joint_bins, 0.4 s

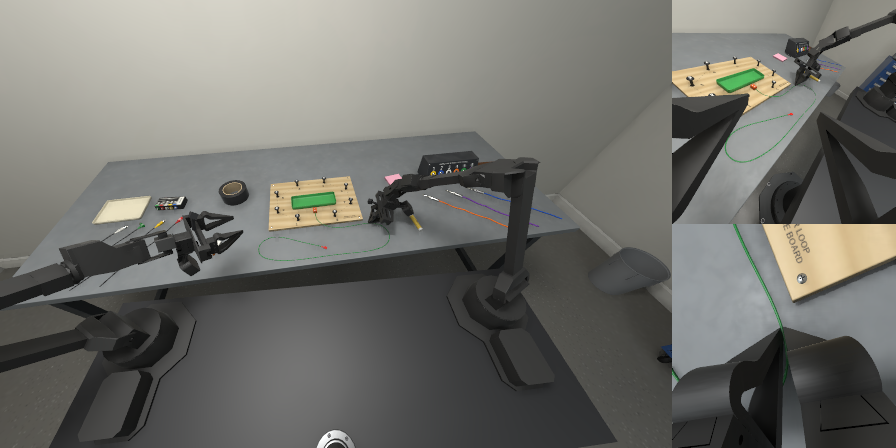R joints 26 28 104 32 40 98, 439 -206 812, 3 40 -92, 100 -9 -1, 2. L joints 33 -35 155 112 26 62, 278 231 1030, 50 -81 -30, -84 -54 7, 66. Camera -131 -7 1502, 64 -6 -77, -10 -100 0

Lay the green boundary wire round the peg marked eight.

128 127 128 126 131 130 0 128 128 128 128 128 128 255
